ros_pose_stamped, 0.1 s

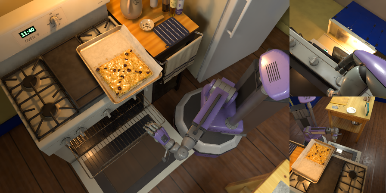R 513 349 809, 75 -50 -44, 38 -22 90, 47, tips 15 17 122, 21 78 123, 4 78 123, -12 79 119, -28 80 107. Camera 487 747 2111, 4 -42 -91, -99 -11 0
pose: {position: {x: 0.5128, y: 0.3490, z: 0.8087}, orientation: {x: 0.741, y: 0.413, z: 0.243, w: 0.470}}
gripper: {position: 0.0466}
thumb: {thumb_x: 0.0147, thumb_y: 0.0167, thumb_z: 0.1218}
index: {index_x: 0.0209, index_y: 0.0783, index_z: 0.1228}
middle: {middle_x: 0.0038, middle_y: 0.0783, middle_z: 0.1226}
ring: {ring_x: -0.0121, ring_y: 0.0785, ring_z: 0.1194}
little: {little_x: -0.0277, little_y: 0.0803, little_z: 0.1067}

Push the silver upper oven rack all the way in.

pose: {position: {x: 0.5102, y: 0.3701, z: 0.7540}, orientation: {x: 0.757, y: 0.459, z: 0.225, w: 0.406}}
gripper: {position: 0.0468}
thumb: {thumb_x: 0.0148, thumb_y: 0.0165, thumb_z: 0.1225}
index: {index_x: 0.0208, index_y: 0.0787, index_z: 0.1228}
middle: {middle_x: 0.0042, middle_y: 0.0778, middle_z: 0.1227}
ring: {ring_x: -0.0121, ring_y: 0.0786, ring_z: 0.1194}
little: {little_x: -0.0277, little_y: 0.0812, little_z: 0.1062}
